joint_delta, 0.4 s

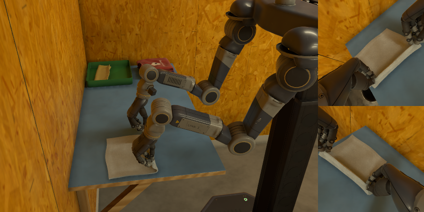R joints -3 27 -6 86 11 -93 5, 501 -105 859, -34 11 -94, 93 18 -32, 0, tips 16 40 125, 22 53 126, 4 53 125, -13 47 122, -28 49 109. L joints -26 28 22 86 -1 -94 -2, 496 89 859, -34 -10 -94, -93 17 32, 0, tips 13 -41 125, 22 -52 126, 3 -52 125, -13 -47 121, -28 -49 110. Torso joints 611. Base. Camera 580 924 1564, -12 -86 -50, -99 14 -1

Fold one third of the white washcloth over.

R498602508331518478496500t503535482i497480491m501490495r500500500l500500500 L540603505331477480487500t506467483i497520490m501509496r500500500l500500500 B500500500
